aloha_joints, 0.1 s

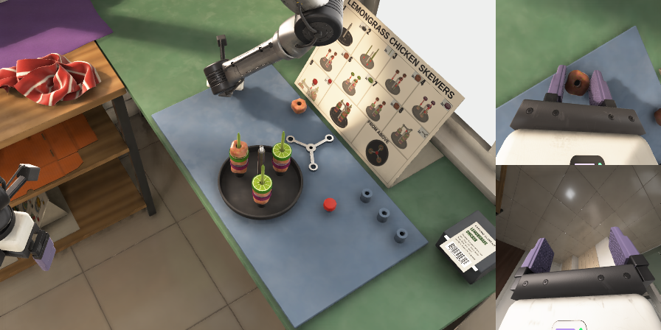R joints 75 5 -89 63 -103 83 -122, 597 19 396, 0 0 -100, 0 100 0, 94. L joints -7 43 -88 91 42 -57 62, -125 248 45, -64 0 -77, -1 100 0, 39. Torso joints 635. Base. Camera 917 436 1219, -54 -7 -84, -13 99 0
[-0.128, 0.755, -1.529, 1.584, 0.735, -0.993, 1.083, 0.42, 1.310, 0.096, -1.556, 1.104, -1.798, 1.446, -2.121, 1.00, 0.635, 0.000, 0.000, 0.000]

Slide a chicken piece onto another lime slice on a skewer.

[-0.123, 0.871, -1.485, 1.738, 0.786, -1.001, 1.124, 0.34, 1.311, 0.095, -1.556, 1.102, -1.798, 1.446, -2.122, 1.00, 0.635, 0.000, 0.000, 0.000]
